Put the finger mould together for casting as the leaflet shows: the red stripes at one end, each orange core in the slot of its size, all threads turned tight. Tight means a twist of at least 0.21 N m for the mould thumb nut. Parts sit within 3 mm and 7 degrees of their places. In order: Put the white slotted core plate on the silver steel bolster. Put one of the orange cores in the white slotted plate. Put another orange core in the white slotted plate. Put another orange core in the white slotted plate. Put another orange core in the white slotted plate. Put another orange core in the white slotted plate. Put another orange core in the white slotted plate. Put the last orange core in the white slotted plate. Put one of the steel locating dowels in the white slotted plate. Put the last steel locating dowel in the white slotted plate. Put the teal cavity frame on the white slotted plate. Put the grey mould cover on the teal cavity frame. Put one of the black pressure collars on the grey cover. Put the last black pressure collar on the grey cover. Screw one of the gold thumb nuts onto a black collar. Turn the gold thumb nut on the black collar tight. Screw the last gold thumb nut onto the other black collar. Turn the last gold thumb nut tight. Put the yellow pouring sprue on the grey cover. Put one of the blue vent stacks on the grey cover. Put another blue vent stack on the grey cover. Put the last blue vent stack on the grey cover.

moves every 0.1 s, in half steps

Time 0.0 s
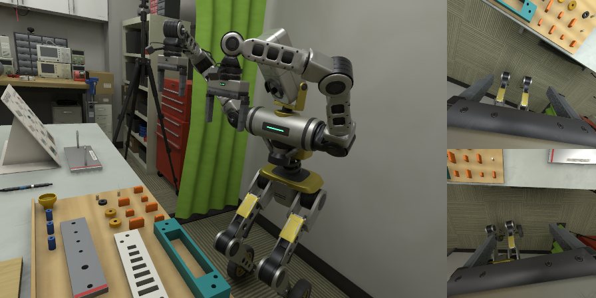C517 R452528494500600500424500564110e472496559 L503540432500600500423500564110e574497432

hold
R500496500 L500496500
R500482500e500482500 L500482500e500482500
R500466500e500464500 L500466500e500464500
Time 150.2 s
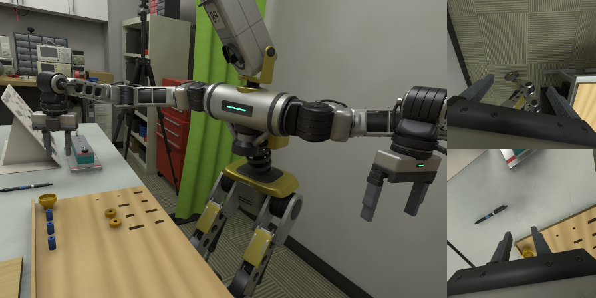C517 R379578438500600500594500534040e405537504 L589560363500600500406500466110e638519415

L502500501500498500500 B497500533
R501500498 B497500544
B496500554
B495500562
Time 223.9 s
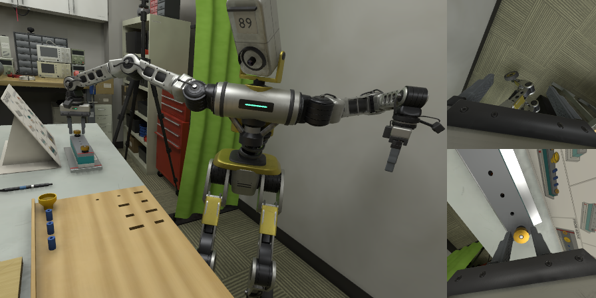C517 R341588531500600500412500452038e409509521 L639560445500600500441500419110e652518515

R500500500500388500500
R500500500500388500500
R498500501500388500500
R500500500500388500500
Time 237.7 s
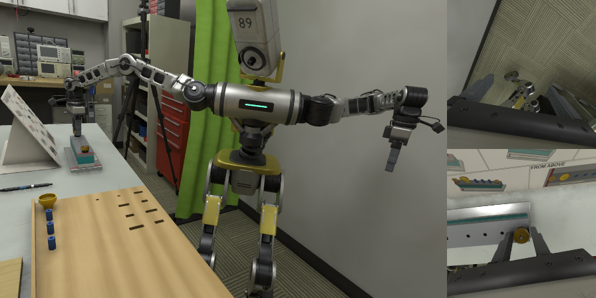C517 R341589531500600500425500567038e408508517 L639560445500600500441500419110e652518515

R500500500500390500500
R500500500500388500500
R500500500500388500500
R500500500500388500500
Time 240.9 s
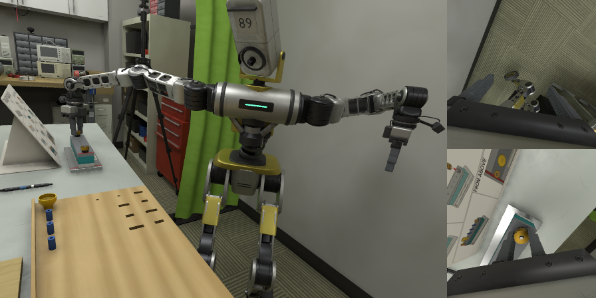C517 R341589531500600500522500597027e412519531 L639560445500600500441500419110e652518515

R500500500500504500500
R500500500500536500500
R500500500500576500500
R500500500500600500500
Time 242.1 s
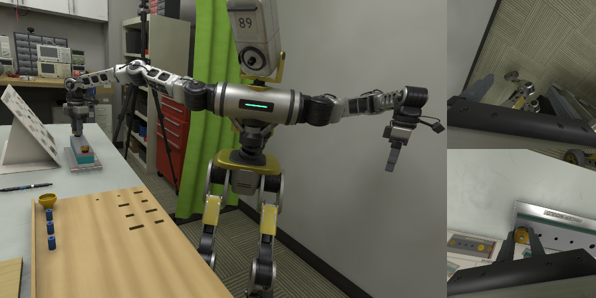C517 R342589531500600500583500444027e411515529 L639560445500600500441500419110e652518515

R498500501500608500500
R498500499500606500500
R498500499500606500500
R498500499500608500500
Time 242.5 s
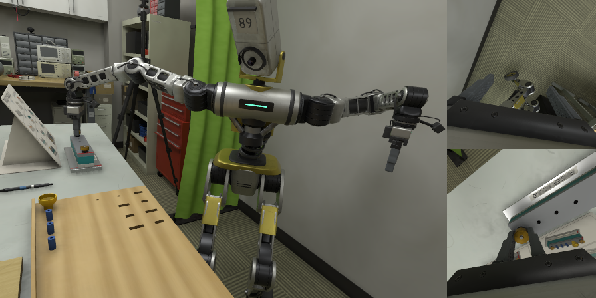C517 R342589531500600500519500402027e410512526 L639560445500600500441500419110e652518515

R498500501500608500500
R498500501500606500500
R498500501500606500500
R498500501500608500500
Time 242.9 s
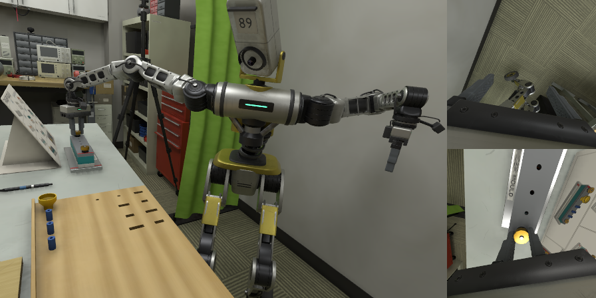C517 R342589531500600500444500417027e410511524 L639560445500600500441500419110e652518515

R498500501500608500500e498498492
R498500501500608500500
R498500501500606500500
R498500501500606500500
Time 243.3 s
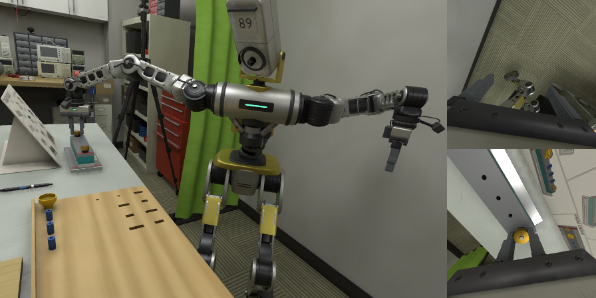C517 R342589531500600500404500471027e409510521 L639560445500600500441500419110e652518515

R498500501500608500500
R498500501500608500500
R499500502500606500500
R499500502500606500500
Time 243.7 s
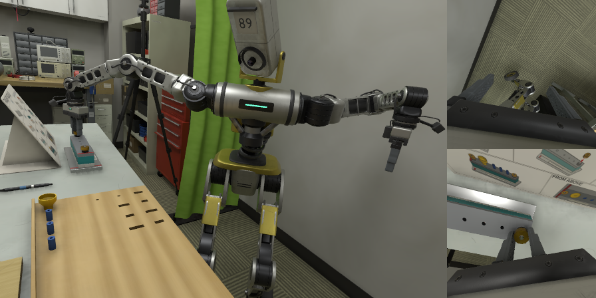C517 R342589531500600500417500555027e408509518 L639560445500600500441500419110e652518515

R498500501500604500500
R498500501500572500500
R500500500500532500500
hold
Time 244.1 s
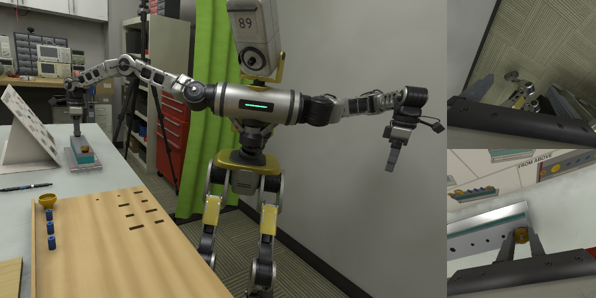C517 R341589531500600500448500585027e407508516 L639560445500600500441500419110e652518515

hold
R500500500500498500511
hold
hold
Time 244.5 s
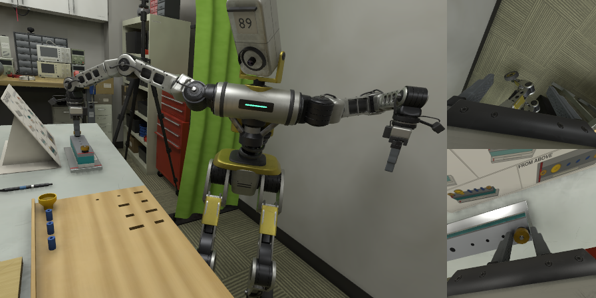C517 R341589531500600500447500585038e407508516 L639560445500600500441500419110e652518515

hold
R500500500500498500500
R500500500500464500500
R500500500500420500500
R500500500500394500500
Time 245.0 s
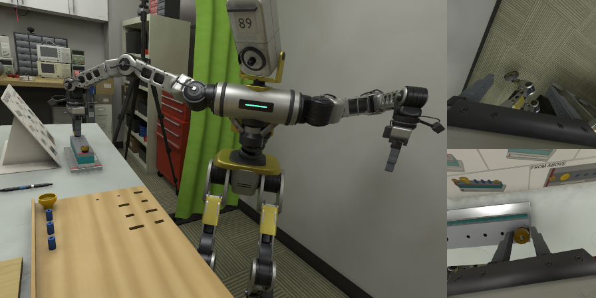C517 R341589531500600500426500567038e407508517 L639560445500600500441500419110e652518515

R500500500500388500500e509504522
R500500500500388500500
R500500500500388500500
R498500501500388500500
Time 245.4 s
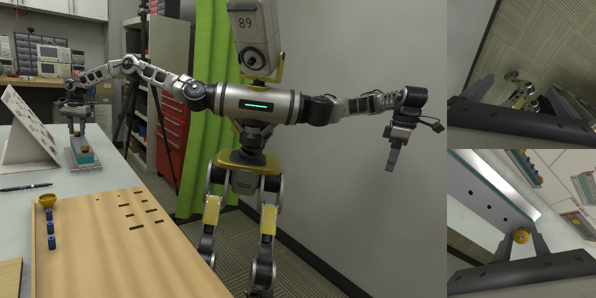C517 R341589531500600500400500491038e409509521 L639560445500600500441500419110e652518515

R500500500500388500500
R501500502500388500500
R500500500500388500500
R500500500500388500500
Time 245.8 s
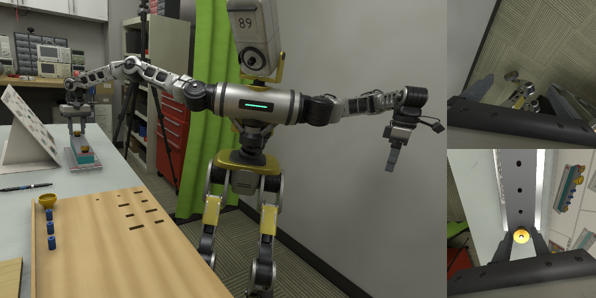C517 R341589531500600500439500421038e409511523 L639560445500600500441500419110e652518515

R500502500500388500500
R500500500500388500500
R500500500500388500500
R500500500500390500500
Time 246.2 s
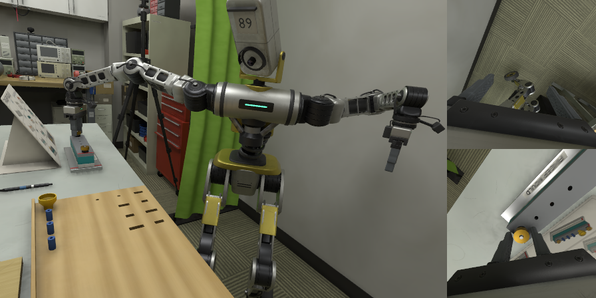C517 R341589531500600500517500401038e410513526 L639560445500600500441500419110e652518515

R500500500498390501500
R500500500500388500500
R500500500500388500500
R500500500500388500500
